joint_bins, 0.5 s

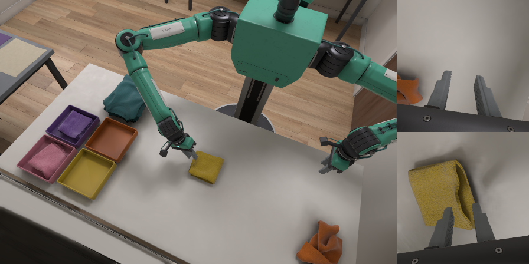R joints 89 48 -113 103 -73 43 -134, 563 -154 57, 2 51 -86, -4 -86 -51, 27. L joints 88 80 -86 128 91 -84 -48, 445 362 193, 8 -10 -99, -99 8 -9, 34. Torso joints 610. Base. Camera 977 18 1049, -47 -17 -86, -40 91 4

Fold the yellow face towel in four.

162 116 105 155 79 137 249 114 129 128 127 128 128 128 128 78 128 128 128 128
